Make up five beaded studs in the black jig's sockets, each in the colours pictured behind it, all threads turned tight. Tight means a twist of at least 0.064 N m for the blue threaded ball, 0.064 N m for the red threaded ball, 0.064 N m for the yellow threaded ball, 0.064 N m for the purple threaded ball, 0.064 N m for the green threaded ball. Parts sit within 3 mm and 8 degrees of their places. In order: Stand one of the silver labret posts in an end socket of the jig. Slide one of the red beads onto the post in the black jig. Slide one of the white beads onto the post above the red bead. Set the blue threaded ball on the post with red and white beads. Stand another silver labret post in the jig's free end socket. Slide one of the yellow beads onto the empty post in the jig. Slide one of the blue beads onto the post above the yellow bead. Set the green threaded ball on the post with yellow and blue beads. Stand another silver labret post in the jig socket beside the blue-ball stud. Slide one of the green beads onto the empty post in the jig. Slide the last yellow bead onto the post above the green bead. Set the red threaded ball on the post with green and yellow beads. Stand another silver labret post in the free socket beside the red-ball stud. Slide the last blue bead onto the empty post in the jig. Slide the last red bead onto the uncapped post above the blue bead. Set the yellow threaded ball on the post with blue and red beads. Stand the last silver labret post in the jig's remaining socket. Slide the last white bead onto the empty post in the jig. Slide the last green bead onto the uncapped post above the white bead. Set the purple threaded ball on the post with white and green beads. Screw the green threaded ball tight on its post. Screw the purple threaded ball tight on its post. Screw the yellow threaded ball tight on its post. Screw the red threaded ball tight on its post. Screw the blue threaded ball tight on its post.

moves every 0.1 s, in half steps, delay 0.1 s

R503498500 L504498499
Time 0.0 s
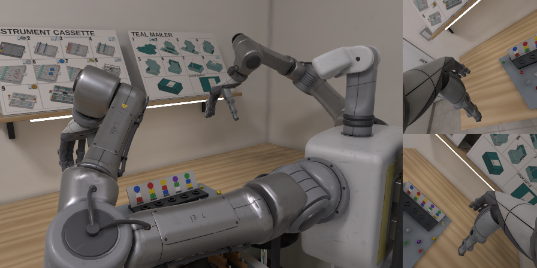C513 R515556539500600500427500568104t509490633i525612635m507613635r489613631e604527569 L430570436500600500573500432104t509510633i525388635m507387635r489387631e463564343

R512498506
R526498516
R536498524
R536500524
R526500516
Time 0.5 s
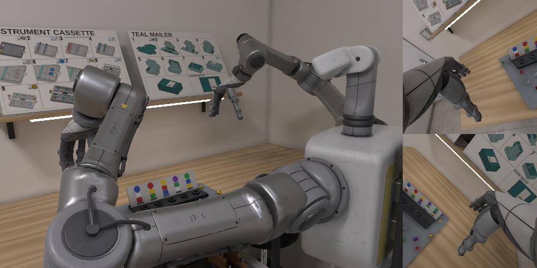C513 R520556542500600500427500568104t509490633i525612635m507613635r489613631e609528571 L430570436500600500573500432104t509510633i525388635m507387635r489387631e463564343

hold
hold
hold
hold
hold
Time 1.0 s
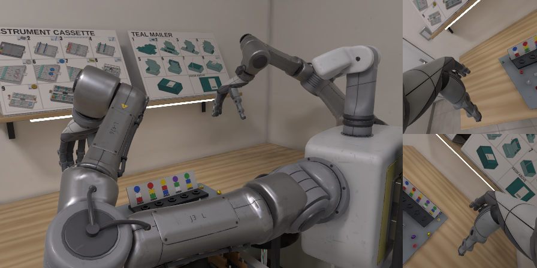C513 R522556544500600500427500568104t509490633i525612635m507613635r489613631e612528571 L430570435500600500573500432104t509510633i525388635m507387635r489387631e463564343

hold
R506496501
hold
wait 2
R504500499 B496496500
B487487500
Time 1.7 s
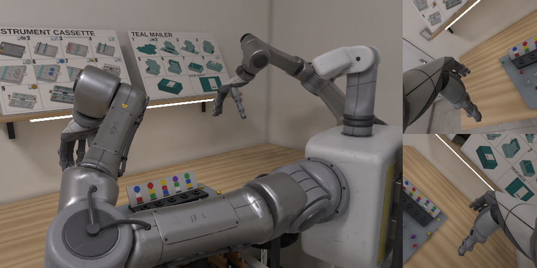C513 R522555544500600500427500568104t509490633i525612635m507613635r489613631e612528571 L430570435500600500573500432104t509510633i525388635m507387635r489387631e463564343

L507494500 B476476500
B470470500
B471472500
B480480500
hold
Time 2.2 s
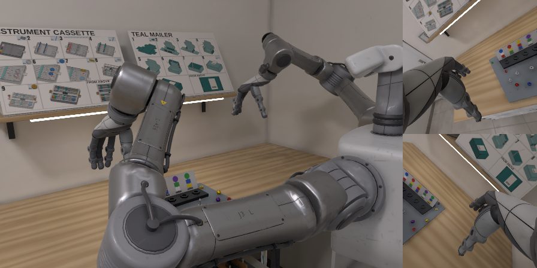C513 R543555544499600500427500568104t509490633i525612635m507613635r489613631e629528572 L450568436499600500573500432104t509510633i525388635m507387635r489387631e480564343

hold
hold
hold
hold
hold
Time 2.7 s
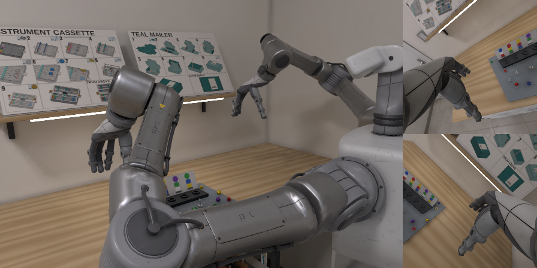C513 R541556544501600500427500568104t509490633i525612635m507613635r489613631e631528572 L448570436501600500573500432104t509510633i525388635m507387635r489387631e482564344

hold
hold
hold
hold
hold
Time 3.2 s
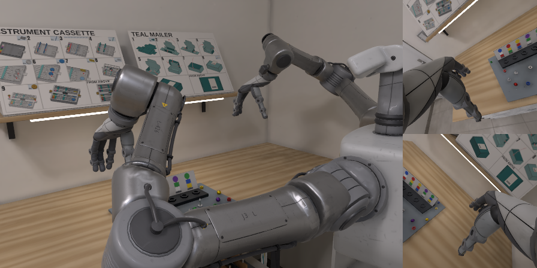C513 R541556544500600500427500568104t509490633i525612635m507613635r489613631e631528572 L449570436500600500573500432104t509510633i525388635m507387635r489387631e482564344

L504498499
R503494500
R503488500e498490501 Le498498501
R503482500e498482501 Le499494498
R503476500e498478501 L504500499e500492497
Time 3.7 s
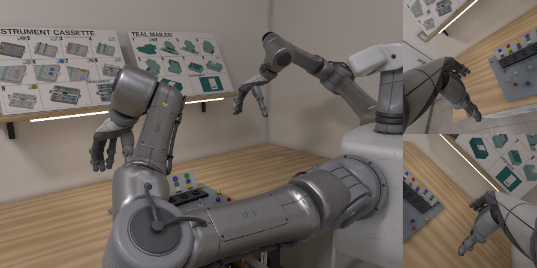C513 R542554544500600500427500568104t509490633i525612635m507613635r489613631e631527572 L449569436500600500573500432104t509510633i525388635m507387635r489387631e482564343

R504474499e497478500 Le500492497
R504470499e497472500 Le502490496
R503466500e498468501 Le502488496
R503462500e497464502 Le502488496
R503458500e497462502 Le502488496
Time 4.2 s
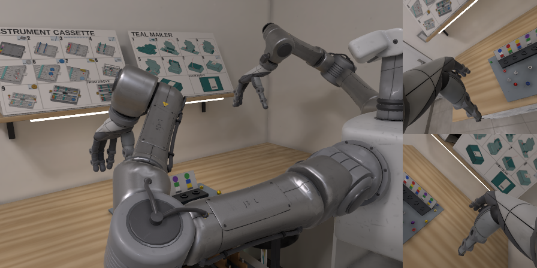C513 R542546544500600500427500568104t509490633i525612635m507613635r489613631e631520572 L449570436500600500573500432104t509510633i525388635m507387635r489387631e483561342

R504456499e497460500 Le504486495
R504456499e497460500 Le504486495
R503456500e497458500 Le503486498
R503454500e497458500 Le505484497
R503454500e497460500 Le505484497
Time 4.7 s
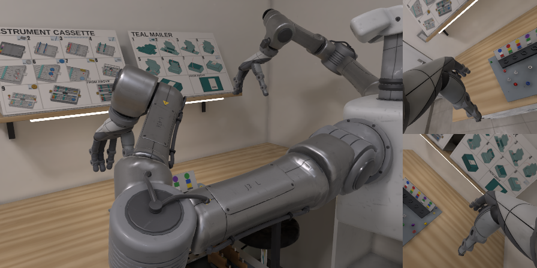C513 R542533544500600500427500568104t509490633i525612635m507613635r489613631e631506572 L449570436500600500573500432104t509510633i525388635m507387635r489387631e485557340

R504456499e497460500 Le503486498
R504458499e497460500 Le504486499
R503460500e498462501 Le504486499
R503462500e497464502 Le504486499
R504466499e497466502 Le504486499
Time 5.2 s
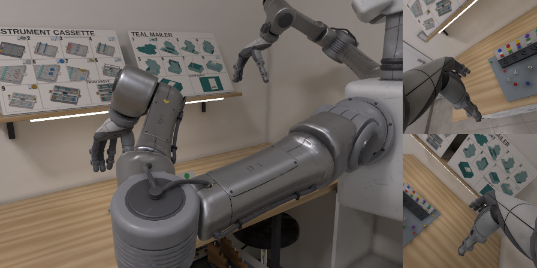C513 R542523544500600500427500568104t509490633i525612635m507613635r489613631e631497572 L449570436500600500573500432104t509510633i525388635m507387635r489387631e487554338

R504470499e498470501 L503496500e504488499
R503474500e498476501 Le503490500
R503480500e497482500
R504484499e498488501
R504488499
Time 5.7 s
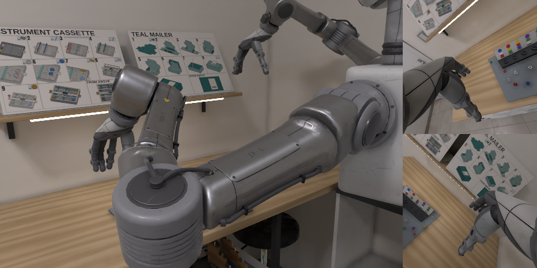C513 R542517544500600500427500568104t509490633i525612635m507613635r489613631e631489572 L449570436500600500573500432104t509510633i525388635m507387635r489387631e488550338

hold
hold
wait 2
Li499500500m500507500r500502500
Li496500500m499528494r499521500
Li493500500m499554474r499555485
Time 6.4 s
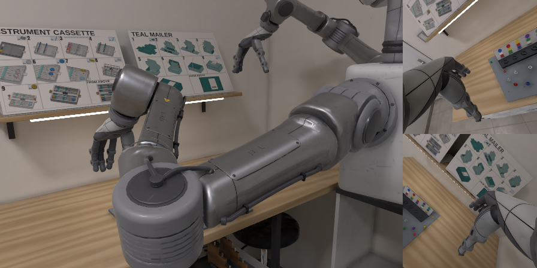C513 R542516544500600500427500568104t509490633i525612635m507613635r489613631e631489572 L449570436500600500573500432104t509510633i524387635m506391635r489388631e488550338

Li493500500m500556451r500564458
Lm501535457r501546444
Lm501512471r502517456
hold
Lm500501495r501500493
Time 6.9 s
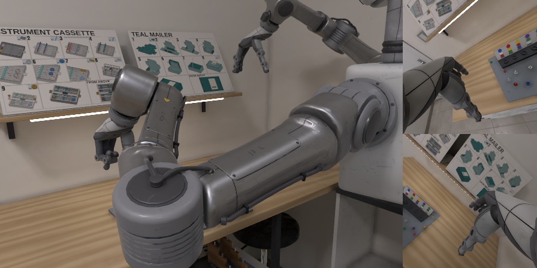C513 R542516544500600500427500568104t509490633i525612635m507613635r489613631e631489572 L449570436500600500573500432074t509510633i517388634m506452584r489457575e488550338

hold
hold
Lm500500499
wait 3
L509490513500502500500t500496501i499507502
L515484529501506502500t501493501i499510502
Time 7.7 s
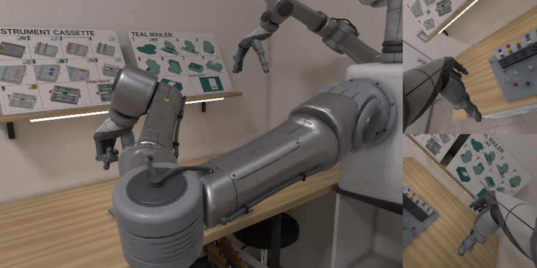C513 R542516544500600500427500568104t509490633i525612635m507613635r489613631e631489572 L450569437500600500573500431072t509509633i517389634m506453580r490457571e488550338

L519482541501508502500t502490501i500512501
L520486547501508502500t502490500i500511500
L523490557501508502500t501491500i500509498
L525494563503510500500t502491498i500509495
L526498565503510500500t502490494i500509491
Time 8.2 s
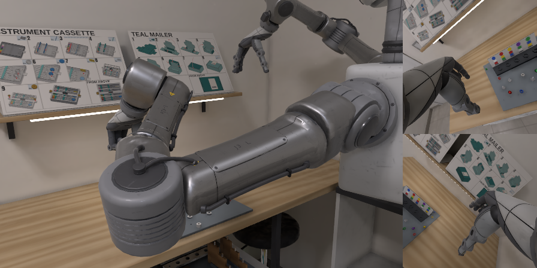C513 R542516544500600500427500568104t509490633i525612635m507613635r489613631e631489572 L454567449499600500568501427050t511496634i516406635m506453580r490457571e482549346

L528500564501510502500t502490491i500510489
L528500564501510502500t502490490i500510493
L526506562503510500500t502490493i501510497
L525522556503510500500t502490497i501510500
L522536548503512500500t501493499
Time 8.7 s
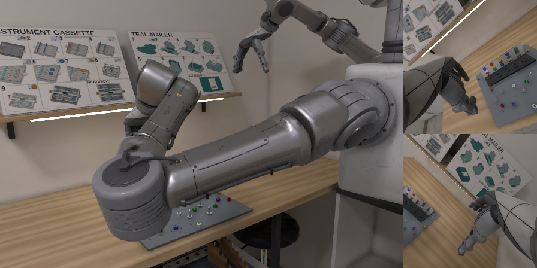C513 R542516544500600500427500568104t509490633i525612635m507613635r489613631e631489572 L460568466498600502561502421026t515480623i517422624m506453580r490457571e475554362

L519548541503512500500t501495500i501506500
L516552533503510500500t501497500i501505500
L513558525502510503500t501496500
L509562520502510503500t501496500
L509566516503510500500t501495500
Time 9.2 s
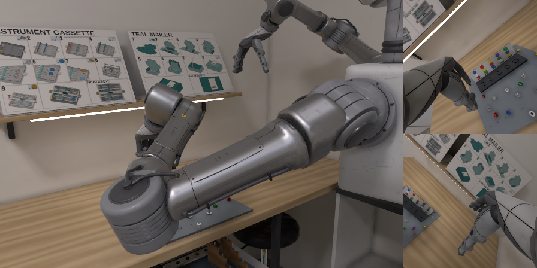C513 R542516544500600500427500568104t509490633i525612635m507613635r489613631e631489572 L464582476498600503553504415014t516472622i518430624m507453580r490457571e476564369

L507568510503510500500t500497499i500504498
L506568508503510500500t501498500i500500499
L505566507501510502500
L505566504501510502500
L504566502503510500500
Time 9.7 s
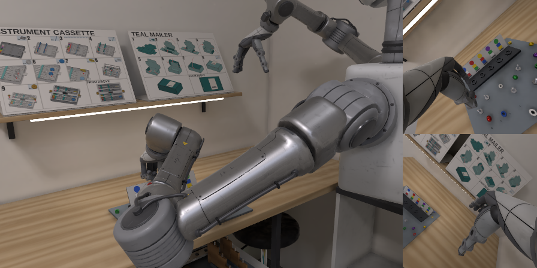C513 R542516544500600500427500568104t509490633i525612635m507613635r489613631e631489572 L465601479498600505544505410010t517468622i518431623m507453580r490457571e481574368

L503556500503508500500
L503546500501508502500
L503536500501506502500
L502528499
L502514499501502502500
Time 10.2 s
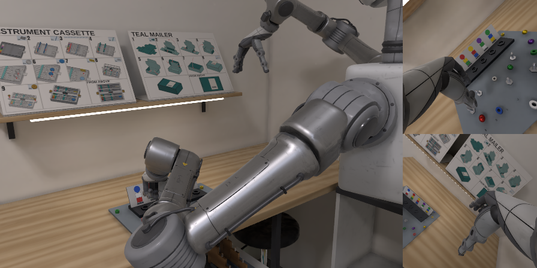C513 R542516544500600500427500568104t509490633i525612635m507613635r489613631e631489572 L465614479498600506538506408010t517468622i518431623m507453580r490457571e485581366

hold
L502498499500500500500
hold
L503500500
L503508500
L503518500502500499500
L503524500
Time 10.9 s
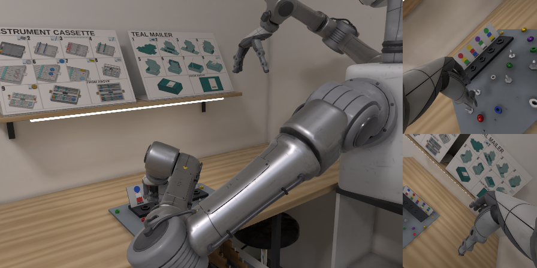C513 R542516544500600500427500568104t509490633i525612635m507613635r489613631e631489572 L465617479497600506537507408010t517468622i518431623m507453580r490457571e487583366

L502526499
L502522499
L502518499
L503510500
L503504500
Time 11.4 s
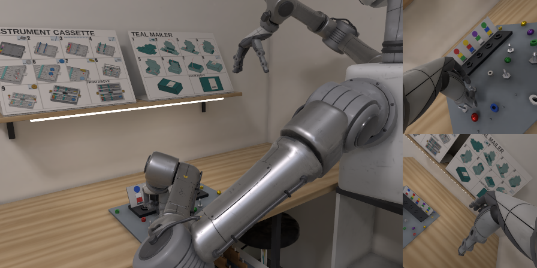C513 R542516544500600500427500568104t509490633i525612635m507613635r489613631e631489572 L465623479498600507537507408010t517468622i518431623m507453580r490457571e488585366

hold
hold
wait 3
L503496498
hold
hold
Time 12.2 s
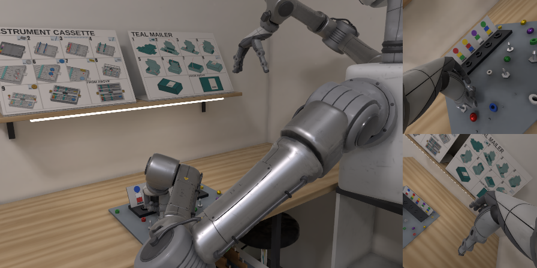C513 R542516544500600500427500568104t509490633i525612635m507613635r489613631e631489572 L465623479498600507537507408010t517468622i518431623m507453580r490457571e489586366

hold
Lt501496500i500503500
Lt501495500i500504501
Lt501495500
Lt501495500i500505500
Lt501495500i501506500
Lt501495500i501506500
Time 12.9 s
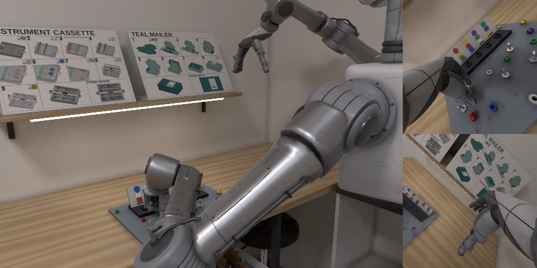C513 R542516544500600500427500568104t509490633i525612635m507613635r489613631e631489572 L465623479498600507537507408003t517463622i518434624m507453580r490457571e489586366

Lt501495500i501506500
Lt501495500i500506499
L501486502500504500500t500498499i500503498
L498464504500510500500t501496498i501505497m500500498r500499498
L485452518500520500500t501493496i502508495m500500496r500500497
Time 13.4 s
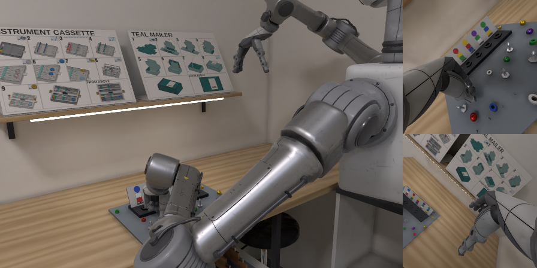C513 R542516544500600500427500568104t509490633i525612635m507613635r489613631e631489572 L465623479498600507536507407000t518458623i519440625m507453580r490457571e488585366

L464454540500532500500t501492497r500500497
L449468556500538500500t501492497i501508496m500500497r500500497
L442488563501540502500t501492497m500500497r500500497
L451506556501534502500t501492497m500500497r500500497
L469520536501524502500t500492497m500500497r500500497
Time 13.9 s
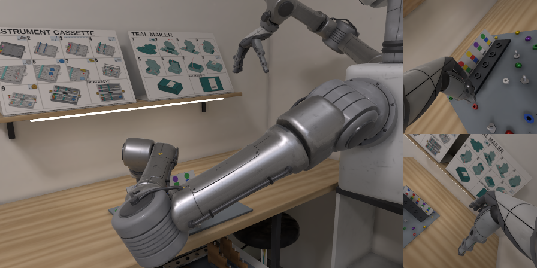C513 R542516544500600500427500568104t509490633i525612635m507613635r489613631e631489572 L455614490500600507509507401000t518457622i519441624m507453575r490457567e477572377

L487520516502514499500t500492497m500500497r500500497
hold
L502500499501502502500t500492497m500500497r500499497
hold
hold
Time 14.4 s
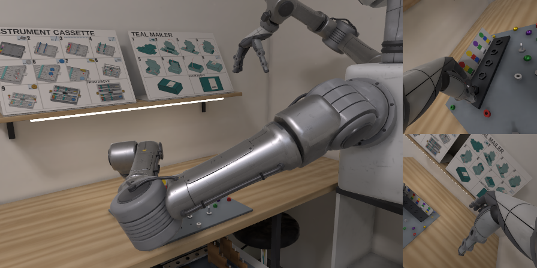C513 R542516544500600500427500568104t509490633i525612635m507613635r489613631e631489572 L451618495501600507496507400000t518457622i519441624m507453571r490456563e475571383

L501500502500506500500t500492497m500499498r499498499
L501500502500514500500
L503502500
L503504500500504500500
L502504499t500492497m500499500
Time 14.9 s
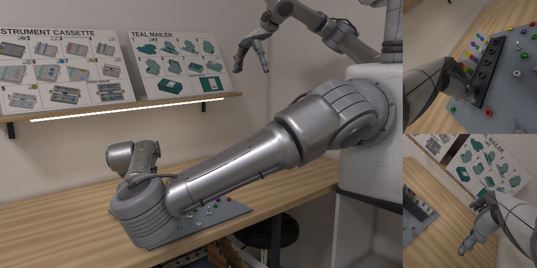C513 R542516544500600500427500568104t509490633i525612635m507613635r489613631e631489572 L451619496501600507490507401000t518457622i519441624m507452568r489454561e475571385

L502504499t500492497
L502504499t500492497
L502504499t500492498
Lt500492497
Lt500492497
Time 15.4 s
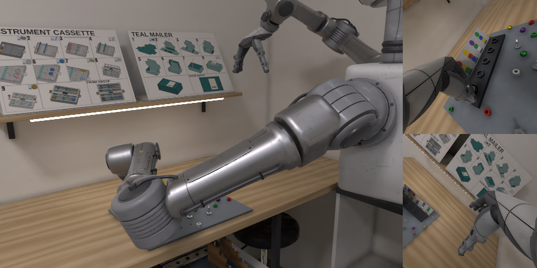C513 R542516544500600500427500568104t509490633i525612635m507613635r489613631e631489572 L451620496501600507490507401000t518457622i519440624m507451568r489454561e475571385

Lt500492497
Lt500492497
Lt500494498i501506498
Lt500498499i500502499
Lt500501500i500500499
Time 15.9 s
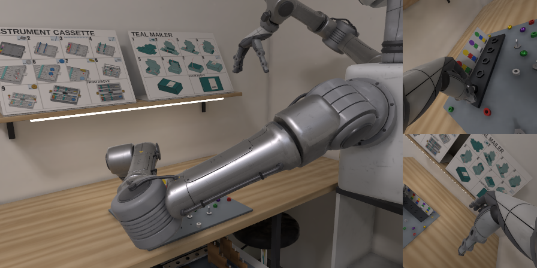C513 R542516544500600500427500568104t509490633i525612635m507613635r489613631e631489572 L451620496501600507490507401000t518457622i519440624m507451568r489454561e475571385

Li500499500
Lt500501500i500499500
Lt500501500i500499500
Lt500503500i500497500
Lt499507500i499494500m500501503r500501503
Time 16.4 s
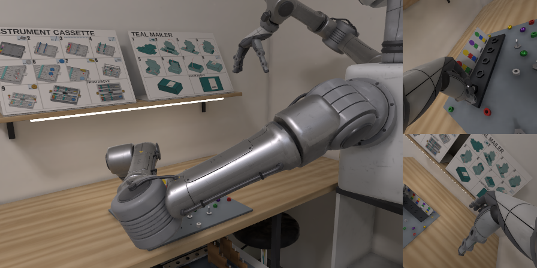C513 R542516544500600500427500568104t509490633i525612635m507613635r489613631e631489572 L451620496501600507490507401000t518460622i519438624m507451568r489454561e475571385

Lt499508500i499492500m500501506r500501506
Lm500500506
Li500497500m500500507r500501506
Lm500500506r500501505
Lm500501505
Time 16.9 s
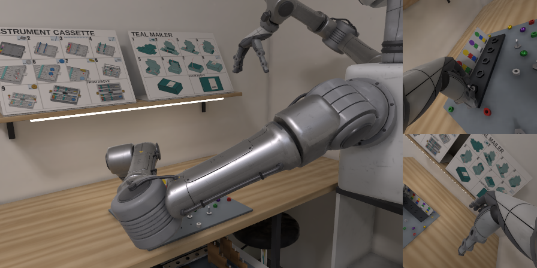C513 R542516544500600500427500568104t509490633i525612635m507613635r489613631e631489572 L451620496501600507490507401010t517468622i518430624m507452576r489455568e475571385

Lm500501503
L504492499r500501501
L508474501
L521456505
L554462514498498501500
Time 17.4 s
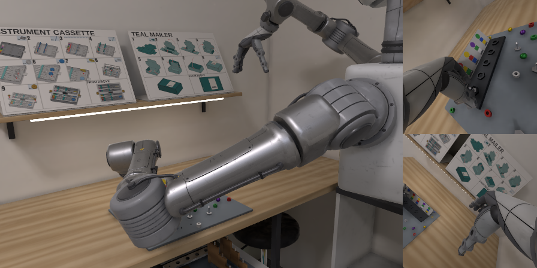C513 R542516544500600500427500568104t509490633i525612635m507613635r489613631e631489572 L451617496501600507490507401010t517468622i518430624m507453580r489457571e475571385

L585480521497498500500
L602494527497498500500
L606498529497498500500
L604498530
L603498528497498500500
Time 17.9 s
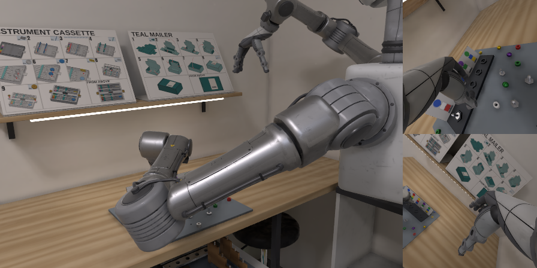C513 R542516544500600500427500568104t509490633i525612635m507613635r489613631e631489572 L474613502501600505492505400010t517468622i518430624m507453580r489457571e476574387

L602500527
L603500525498498501500
L604498527498498501500
L603498528497498500500
L600502528
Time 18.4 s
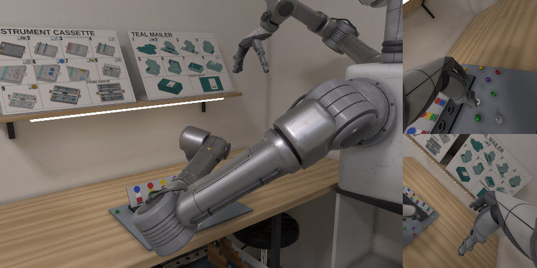C513 R542516544500600500427500568104t509490633i525612635m507613635r489613631e631489572 L501613510500600503494503400010t517468622i518430624m507453580r489457571e481583398

L595506524497498500500
L571512518
L543516509
L518512502
hold
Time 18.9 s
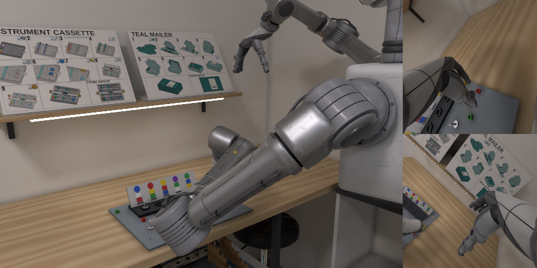C513 R542516545500600500427500568104t509490633i525612635m507613635r489613631e631489572 L520617515500600502495502400010t517468622i518430624m507453580r489457571e488592410

hold
hold
hold
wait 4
L500512497
L500524497
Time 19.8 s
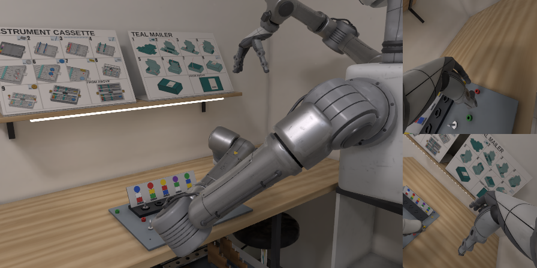C513 R542516545500600500427500568104t509490633i525612635m507613635r489613631e631489572 L520617515500600502495502400010t517468622i518430624m507453580r489457571e488592410

L502532496
L502532496
L500528497
L502522499
L502514499
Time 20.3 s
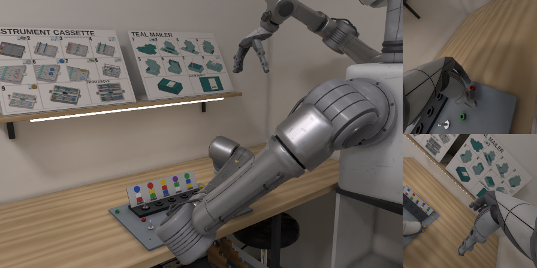C513 R542516545500600500427500568104t509490633i525612635m507613635r489613631e631489572 L520624514500600501495501400010t517468622i518430624m507453580r489457571e491595407

hold
L500502497
hold
Li499500500
hold
Lt500498500i499502500
L499502498t501495500i501504500
hold
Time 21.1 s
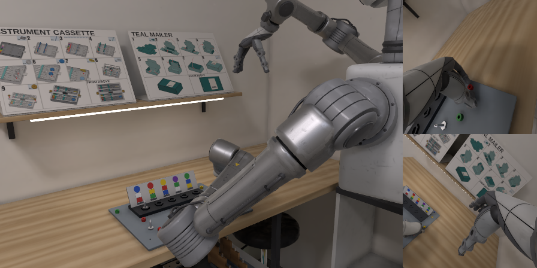C513 R542516545500600500427500568104t509490633i525612635m507613635r489613631e631489572 L520626515500600502495502400009t517467622i518431623m507453580r489457571e491596407

Lt501495500i501505500
Lt501495500
Lt501495500i500505500
Lt501495500i500505500
Lt500499500i500501500
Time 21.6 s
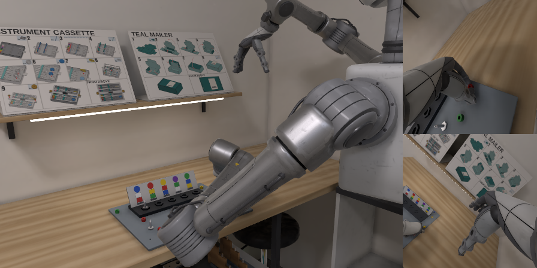C513 R542516545500600500427500568104t509490633i525612635m507613635r489613631e631489572 L520626515500600502495502400001t518460622i518433624m507453580r489457571e491596407

Lt500497498i501504498m500500498r500499498
Lt500496498i501505498m500500496r501500497
L499498496i501506498
L495472493t500496499m500500497r500500497
L485444493t500496499m500500497r500500497
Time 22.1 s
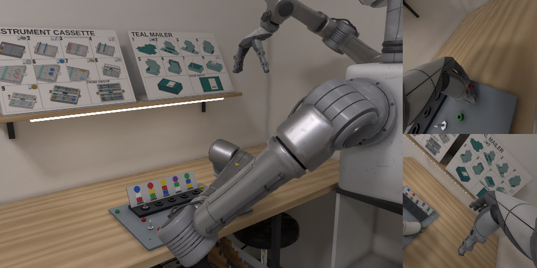C513 R542516545500600500427500568104t509490633i525612635m507613635r489613631e631489572 L520626514500600502495502400000t518459622i519434623m507453576r490457568e491596407

L459434487t500496499m500500497r500500497
L431442478m500500497r500500497
L409462471500502500500m500500497r500499497
L401480470
L398492469t500495498m500499498r500499498
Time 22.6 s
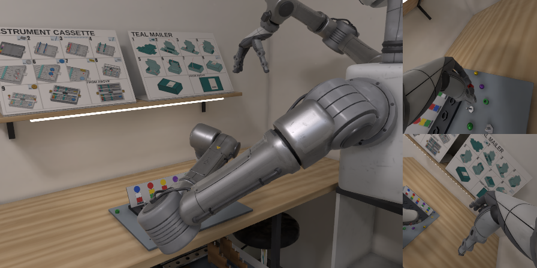C513 R542516545500600500427500568104t509490633i525612635m507613635r489613631e631489572 L503613510500600502494502400000t518460622i519434623m507453572r489456564e482585402

L398498469
L398498469
L398498469
L398498469t500496499r500499500
L398500469
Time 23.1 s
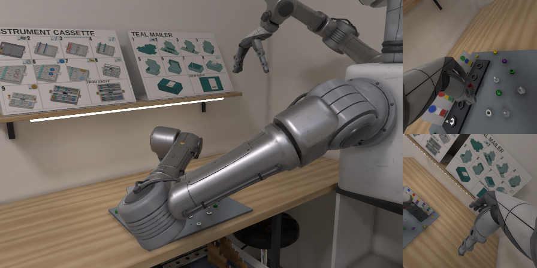C513 R542516544500600500427500568104t509490633i525612635m507613635r489613631e631489572 L476612502500600502494502400000t518459622i519434623m507452570r489455562e476575390

L398500469
L404502472500502500500
L428504477
L455508485
L481506494
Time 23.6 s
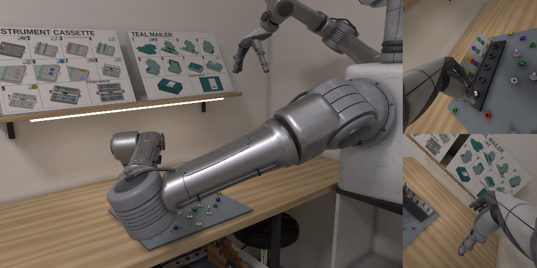C513 R542516544500600500427500568104t509490633i525612635m507613635r489613631e631489572 L452613495501600502493502400000t518460622i519434623m507452570r489454562e473567386

hold
hold
L503498498
hold
hold
